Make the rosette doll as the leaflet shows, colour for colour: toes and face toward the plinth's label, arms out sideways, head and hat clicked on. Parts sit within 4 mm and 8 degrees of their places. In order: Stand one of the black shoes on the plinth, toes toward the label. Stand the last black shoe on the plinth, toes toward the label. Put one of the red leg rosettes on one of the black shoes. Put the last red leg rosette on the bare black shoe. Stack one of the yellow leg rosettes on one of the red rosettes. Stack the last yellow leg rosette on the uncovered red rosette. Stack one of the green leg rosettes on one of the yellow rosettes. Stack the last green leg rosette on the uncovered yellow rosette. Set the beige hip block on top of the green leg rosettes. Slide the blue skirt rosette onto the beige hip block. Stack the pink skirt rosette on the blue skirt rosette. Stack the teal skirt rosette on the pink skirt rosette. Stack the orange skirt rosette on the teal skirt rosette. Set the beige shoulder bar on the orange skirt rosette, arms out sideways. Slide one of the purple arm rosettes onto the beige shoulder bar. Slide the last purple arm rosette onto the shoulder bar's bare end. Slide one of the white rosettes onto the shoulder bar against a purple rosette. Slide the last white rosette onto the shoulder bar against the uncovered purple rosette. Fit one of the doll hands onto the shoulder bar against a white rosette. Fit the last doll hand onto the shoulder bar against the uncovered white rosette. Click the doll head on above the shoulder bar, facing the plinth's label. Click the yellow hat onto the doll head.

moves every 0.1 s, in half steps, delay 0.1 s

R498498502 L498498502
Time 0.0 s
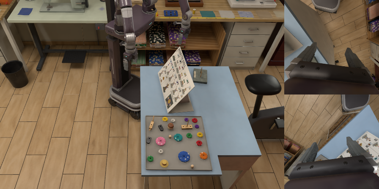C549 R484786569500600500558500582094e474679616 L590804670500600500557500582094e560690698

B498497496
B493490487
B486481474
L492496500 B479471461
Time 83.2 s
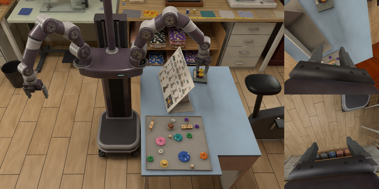C549 R344785494500600500600500501094e376679529 L601773538513599502575491435054e537678551

L445468399502532498500
L441480400502534498500
L437494403502536498500
L433508402504536499503
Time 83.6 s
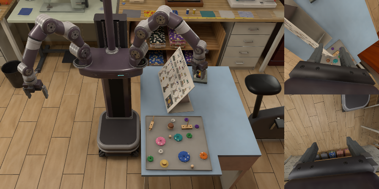C549 R344785494500600500600500501094e376679529 L591768520516599500560491421054e528674545

L431520404502536500500
L432528408502534500500
L432534410502532500500
L433540412502532500500
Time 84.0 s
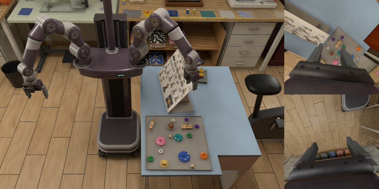C549 R344785494500600500600500501094e376679529 L577773501518598500539493408057e525676537

L433544412500530500500
L435548413500528500503
L438554415500526500500
L438558417500524500500
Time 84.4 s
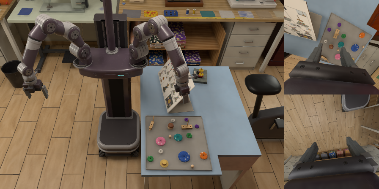C549 R344785494500600500600500501094e376679529 L564782483518598498519495402060e523681525

L440560418500522500500
L441564420500522500500
L441568422500522500500
L441568422500520500500
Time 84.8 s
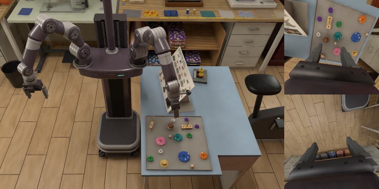C549 R344785494500600500600500501094e376679529 L552795466518598497503497400060e520691510

L443566424500520500500
L441568422500520500503
L443568422500520500500
L443568422498520500500
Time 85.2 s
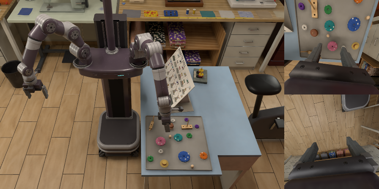C549 R344785494500600500600500501094e376679529 L539811448518598497488499401063e516705497

L443566424498520498500
L441568422500520498500
L443566422500518498500
L446564425498518500500
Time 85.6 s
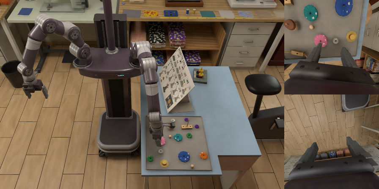C549 R344785494500600500600500501094e376679530 L528823434519598496476500403063e509723487

L452554434498514500500
L462542446498510500500
L474526462
L485514477
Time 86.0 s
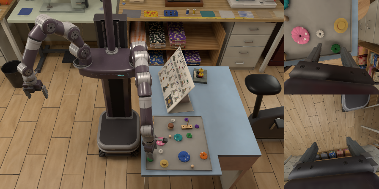C549 R344786493500600500600500501094e376679530 L520834421518598495468501405063e505741482

L491506487498502500500
hold
hold
hold
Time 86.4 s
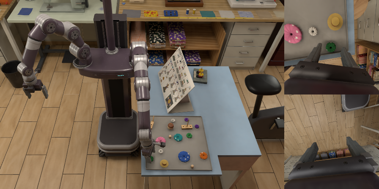C549 R344786494500600500600500501094e376679530 L518835418518598494467500406063e504744482

hold
hold
L503498504
L503498505
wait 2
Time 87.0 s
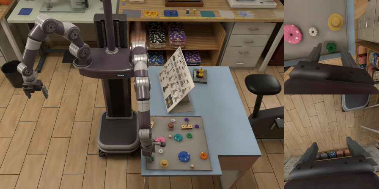C549 R344786494500600500600500501094e376679530 L518835419518598494467500406063e504743482

hold
L500506502500500500492
L502516502500498500489
L503526504
L502528502
